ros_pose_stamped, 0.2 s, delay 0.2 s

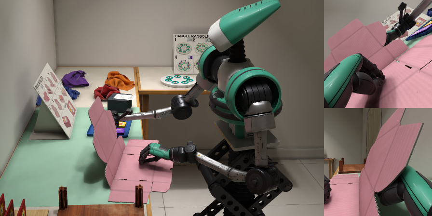R 526 -127 862, -15 82 -55, 60 52 61, 0, tips 14 50 116, 25 47 125, 4 46 124, -12 47 122, -28 50 109. L 392 -53 816, 59 -31 -75, -66 34 -67, 0, tips 15 -47 121, 24 -51 126, 4 -49 124, -12 -51 122, -27 -53 110. Base. Camera 627 1631 1688, -17 -92 -35, -99 17 3
right_pose: {position: {x: 0.5256, y: -0.1274, z: 0.8620}, orientation: {x: -0.249, y: -0.844, z: -0.424, w: 0.214}}
right_gripper: {position: 0.0000}
right_thumb: {thumb_x: 0.0144, thumb_y: 0.0499, thumb_z: 0.1156}
right_index: {index_x: 0.0245, index_y: 0.0469, index_z: 0.1246}
right_middle: {middle_x: 0.0038, middle_y: 0.0463, middle_z: 0.1240}
right_ring: {ring_x: -0.0124, ring_y: 0.0473, ring_z: 0.1217}
right_little: {little_x: -0.0277, little_y: 0.0498, little_z: 0.1095}
left_pose: {position: {x: 0.3917, y: -0.0534, z: 0.8165}, orientation: {x: -0.485, y: 0.798, z: -0.306, w: 0.183}}
left_gripper: {position: 0.0000}
left_thumb: {thumb_x: 0.0149, thumb_y: -0.0470, thumb_z: 0.1211}
left_index: {index_x: 0.0240, index_y: -0.0511, index_z: 0.1257}
left_middle: {middle_x: 0.0035, middle_y: -0.0485, middle_z: 0.1242}
left_ring: {ring_x: -0.0124, ring_y: -0.0511, ring_z: 0.1218}
left_little: {little_x: -0.0272, little_y: -0.0532, little_z: 0.1096}
base: {forward: 0.0000, left: 0.0000, turn_left: 0.000}

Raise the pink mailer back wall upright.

right_pose: {position: {x: 0.5592, y: -0.1311, z: 0.8462}, orientation: {x: -0.335, y: -0.802, z: -0.432, w: 0.239}}
right_thumb: {thumb_x: 0.0099, thumb_y: 0.0400, thumb_z: 0.1189}
right_index: {index_x: 0.0265, index_y: 0.0528, index_z: 0.1266}
right_middle: {middle_x: 0.0035, middle_y: 0.0484, middle_z: 0.1256}
right_ring: {ring_x: -0.0124, ring_y: 0.0506, ring_z: 0.1218}
right_little: {little_x: -0.0270, little_y: 0.0531, little_z: 0.1095}
left_pose: {position: {x: 0.3903, y: -0.0532, z: 0.8165}, orientation: {x: -0.485, y: 0.799, z: -0.307, w: 0.183}}
left_thumb: {thumb_x: 0.0141, thumb_y: -0.0420, thumb_z: 0.1221}
left_index: {index_x: 0.0214, index_y: -0.0506, index_z: 0.1254}
left_middle: {middle_x: 0.0038, middle_y: -0.0504, middle_z: 0.1250}
left_little: {little_x: -0.0271, little_y: -0.0532, little_z: 0.1096}
base: {forward: 0.0001, left: 0.0002, turn_left: 0.000}
